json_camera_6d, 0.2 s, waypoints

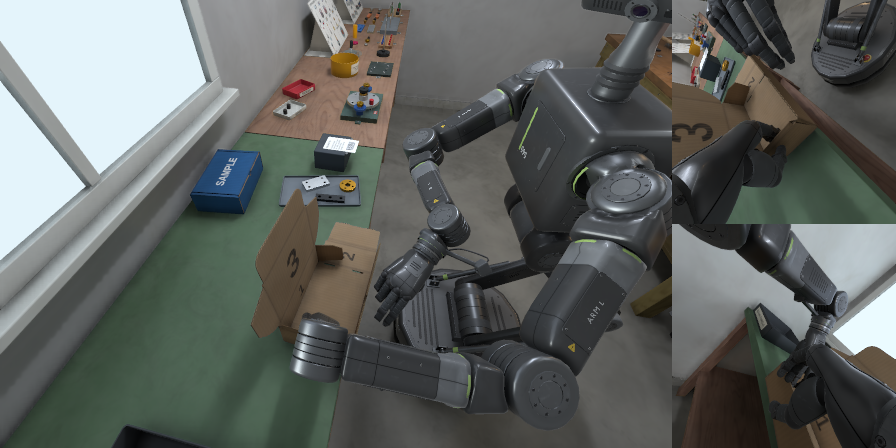R 113 187 643, -39 78 49, -56 22 -80, 36, tips 15 21 124, 24 72 125, 6 72 125, -10 41 66, -21 40 59. L -43 267 615, -33 74 59, -28 52 -81, 23, tips 22 -66 107, 22 -108 123, 3 -100 125, -10 -40 66, -21 -39 60. Base. Camera 1489, 0 -67 -74
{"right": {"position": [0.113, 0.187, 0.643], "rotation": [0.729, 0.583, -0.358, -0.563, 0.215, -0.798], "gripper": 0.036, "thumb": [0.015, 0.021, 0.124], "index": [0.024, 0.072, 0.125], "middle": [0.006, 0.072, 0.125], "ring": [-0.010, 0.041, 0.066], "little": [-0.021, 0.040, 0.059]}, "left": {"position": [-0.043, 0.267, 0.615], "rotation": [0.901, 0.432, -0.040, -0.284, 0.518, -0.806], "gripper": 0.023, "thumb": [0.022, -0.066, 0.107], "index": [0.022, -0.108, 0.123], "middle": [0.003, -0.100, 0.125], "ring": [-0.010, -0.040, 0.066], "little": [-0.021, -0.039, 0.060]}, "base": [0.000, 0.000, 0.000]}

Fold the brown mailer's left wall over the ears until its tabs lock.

{"right": {"position": [0.101, 0.212, 0.656], "rotation": [0.733, 0.567, -0.375, -0.550, 0.170, -0.818], "gripper": 0.036, "thumb": [0.015, 0.022, 0.124], "index": [0.024, 0.072, 0.125], "middle": [0.006, 0.072, 0.125], "ring": [-0.010, 0.040, 0.065], "little": [-0.021, 0.039, 0.059]}, "left": {"position": [-0.042, 0.275, 0.626], "rotation": [0.916, 0.397, -0.062, -0.274, 0.504, -0.819], "gripper": 0.008, "thumb": [0.028, -0.088, 0.076], "index": [0.022, -0.108, 0.124], "middle": [0.003, -0.087, 0.126], "ring": [-0.010, -0.041, 0.065], "little": [-0.021, -0.039, 0.060]}, "base": [0.000, 0.000, 0.000]}
